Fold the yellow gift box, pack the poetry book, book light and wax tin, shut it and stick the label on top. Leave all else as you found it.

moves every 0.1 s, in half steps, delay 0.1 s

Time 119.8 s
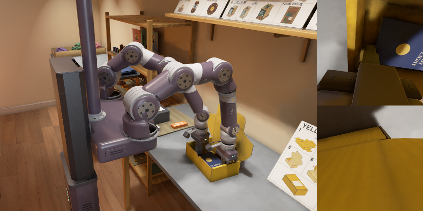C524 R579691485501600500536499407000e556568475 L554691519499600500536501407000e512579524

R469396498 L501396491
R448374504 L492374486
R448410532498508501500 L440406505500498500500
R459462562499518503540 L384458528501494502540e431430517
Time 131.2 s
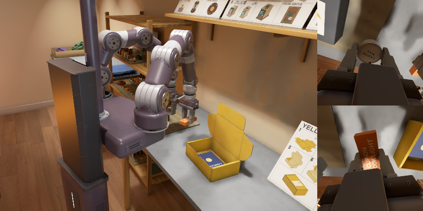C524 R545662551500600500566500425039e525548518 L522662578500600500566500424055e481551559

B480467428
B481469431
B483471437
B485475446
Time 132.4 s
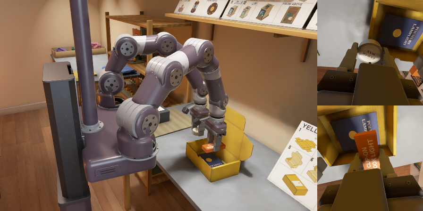C524 R564662491500600500537500407039e534548462 L552662525500600500537500407055e508551516

hold
hold
hold
R523510508 L526498515
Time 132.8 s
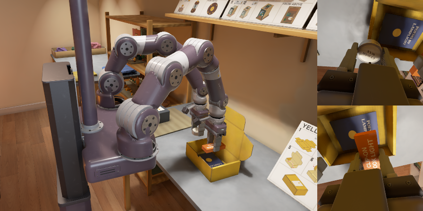C524 R564662491500600500537500407039e534548462 L552662524500600500537500407055e508551516

R544522517 L547498526500498500500
R544536517 L535498518
R531550511 L511498506
R513572505
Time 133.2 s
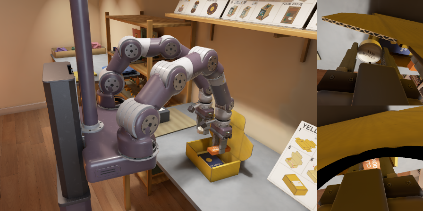C524 R572669494499600500537500407039e539555464 L559662528499600500538500407055e512554518

R500588500 L495496498
R497580499
R498558501
R497530499
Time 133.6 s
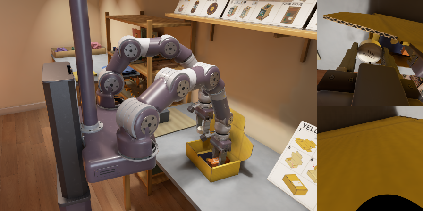C524 R573686495499600499537500407039e543570467 L559662528500600500538500407055e511554518

R497508499502498499512
hold
hold
hold
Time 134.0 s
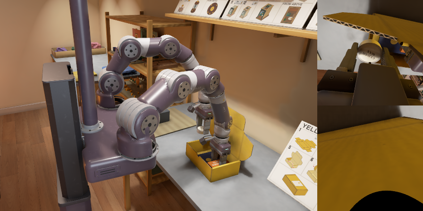C524 R573688495500600500538500407051e543573468 L559662528500600500538500407055e511554518

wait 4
R498496496
hold
R499498498
hold
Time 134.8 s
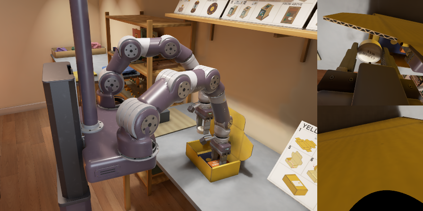C524 R573688495500600500538500407051e543573467 L559662528500600500538500407055e511554518

hold
R499464498
R499428498
R497408497
R498406494 L500498494
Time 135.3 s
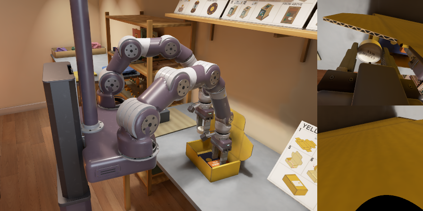C524 R573681495500600501538501407051e542567466 L559662528500600500538500407055e511554518

R507426475 L510504472
R517452452498502501500 L522512448
R529468428 L528520430
R533476417 L527524428
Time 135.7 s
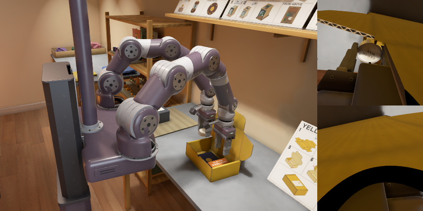C524 R575665490500600501537500407051e540554460 L561664522499600500538501407055e513556515

R520484442 L517528452
L506536478
L500564496
L498588501
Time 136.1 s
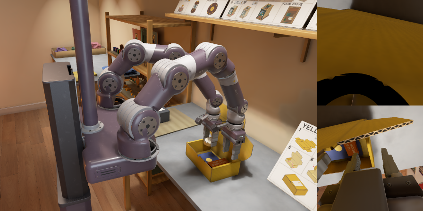C524 R579662478500600501537501407051e543550453 L565671512499600501538501407055e518562509

L498582501
L497558499
L497528499
L498506501499500498511
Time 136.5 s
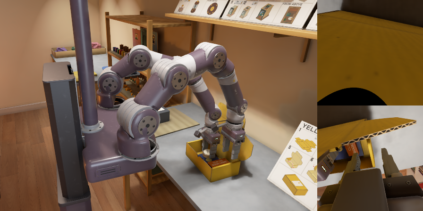C524 R579662478500600500537500407051e542550453 L565688512499600500538501407055e522576509

hold
hold
hold
hold
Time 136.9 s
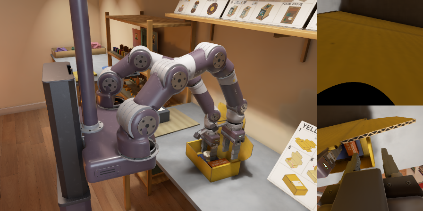C524 R579662478500600500537500407051e542550453 L565689512500600500538500407066e522576510

L497498499
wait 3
R498482490501478497491 L498464501
R501466480502456495500 L498428501
R499458477501448493500 L497408499
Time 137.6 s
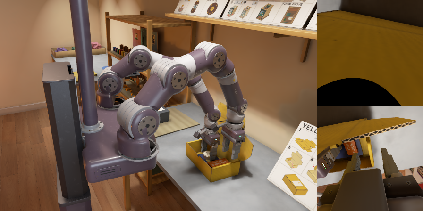C524 R580661478501600501543500410044e542549453 L565686512500600500538500407066e521574510

R496458476501448493500 L494404502500504500477
R499460477501448493500 L484416524501530497500
R502460480502450495500 L472436548504556494500
R508460484502450495500 L468444559505566491500
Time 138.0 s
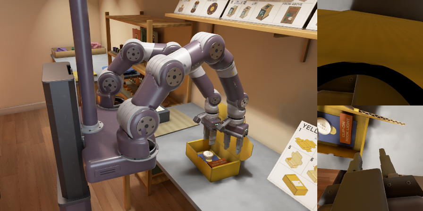C524 R580652472506600504575498434042e538540447 L564667514502600500529500404043e515558511

R514462488501450493500 L466446559505568491500
R520464492501450493500 L466446559506570493500
R525464492501448493500 L468444559506570493500
R526468496501448493500 L480442556506568493500
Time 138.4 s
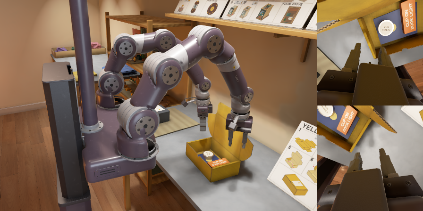C524 R583643470508599509594495467042e536535442 L557655527509600500478502403043e505546517

R530472499501450493500 L493440552505568491500
R535484505502450495500 L513440549505568491500
R539494512502450495500 L533446545506568493500
R541500516501450493500 L555468538506568493500
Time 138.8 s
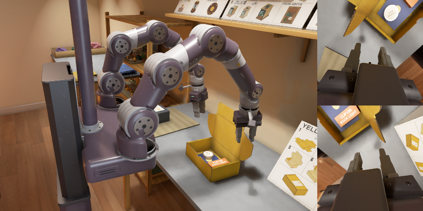C524 R590638470508599514599491506042e538535440 L557642538516599497433508427043e498539523

R539504516501452493500 L565494532503564492500
R525526514502470495500 L548526517502540495500
R509548511 L522550502
R493548505 L501550491
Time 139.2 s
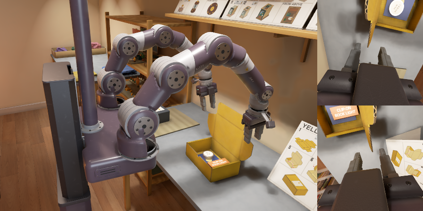C524 R598641473507598518592487537042e543541441 L569641545517598492408513462043e505545528

R485536500500502500460 L489536489501498497460
R487518499500500500460 L491518493501500497460
R493504499502500499462 L497502497499500498468
L497500499500500500500
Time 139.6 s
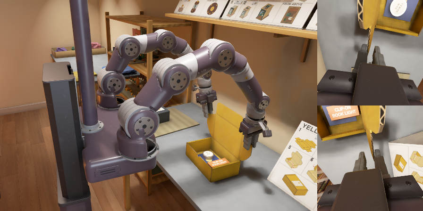C524 R597649474507598518592486538007e545546442 L568649543518598492408514463004e507549528

R498498501500500500500
R498498501
hold
hold
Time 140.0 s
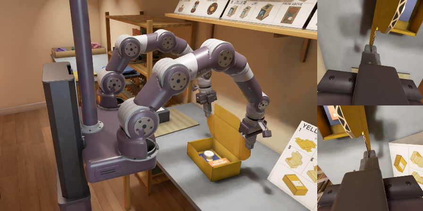C524 R597649474507598518592487538002e545546442 L568649543518598492408513463002e507550528

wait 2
R482502494504532500500 L490500491497472497500
R468504491509562501500 L481504484492444497500
R461504494510570503500 L476504479490434496500
R465504499509570505500 L478504477490432497500
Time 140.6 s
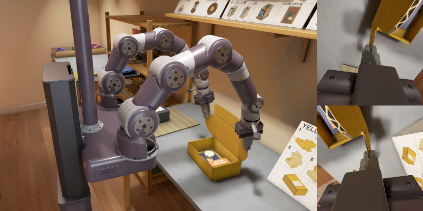C524 R593650473513597519599486508002e543543442 L566650542522597494422514439002e505548527

R468502507509570505500 L480502473490430497500
R470502510510568504500 L482502473490430497500
R471502514510568504500 L487502469488432498500
R473500518510568504500 L489502468488432498500
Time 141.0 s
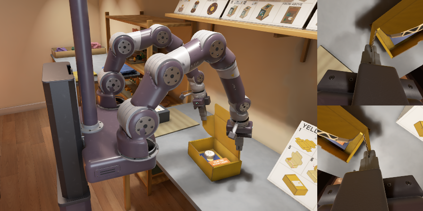C524 R586650474519597517589490456002e538539443 L562651537526596500464510407002e502544523

R476500521510568504500 L493502468488432498500e500496474
R478500524510568504500 L498502468490434496500e500502474
R480500525512568502500 L502500467490434496500
R483498527512568502500 L506500467488432496500
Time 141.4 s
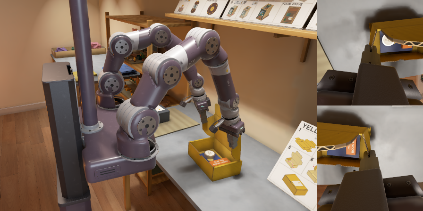C524 R581651478524596512555497417002e535538448 L561651530527596508515504401002e502542517

R488498529510570504500 L509500470488430496500
R492498527510566504500 L510498472490436496500
R495498515507540501500 L506500482492462497500
R496498502502510499540 L498500494497490499540
